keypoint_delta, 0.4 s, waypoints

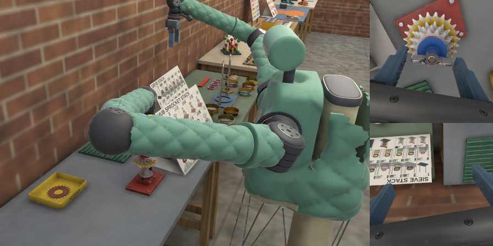R -38 477 1936, 0 100 0, -20 0 -98, 110. L -127 741 1293, 0 100 0, -84 0 -54, 66. Base. Camera 1738, 2 44 90, 100 -4 0

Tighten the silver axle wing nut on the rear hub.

R499500499501500501501500501 L482499509501499501500499501 B500500500
